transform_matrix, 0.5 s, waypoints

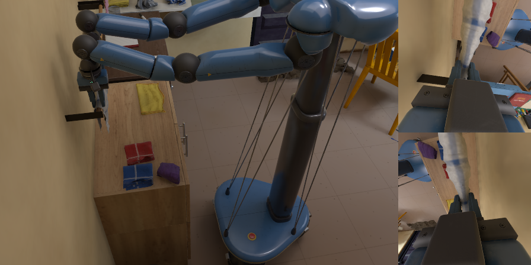R 736 -89 1277, 0 0 -100, 100 1 0, 20. L 735 78 1279, 0 0 -100, -100 0 0, 20. Base. Camera 568 1118 2124, -13 -70 -71, -98 17 1
right matrix: -0.007 1.000 -0.001 0.736 1.000 0.007 -0.004 -0.089 -0.004 -0.001 -1.000 1.277; gripper: 0.020
left matrix: 0.000 -1.000 -0.002 0.735 -1.000 0.000 0.001 0.078 -0.001 0.002 -1.000 1.279; gripper: 0.020
base: 0.000 0.000 0.000

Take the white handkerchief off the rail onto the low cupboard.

right matrix: -0.008 1.000 -0.002 0.735 1.000 0.008 -0.003 -0.089 -0.003 -0.002 -1.000 1.287; gripper: 0.016
left matrix: 0.001 -1.000 -0.003 0.735 -1.000 -0.001 0.001 0.078 -0.001 0.003 -1.000 1.288; gripper: 0.018
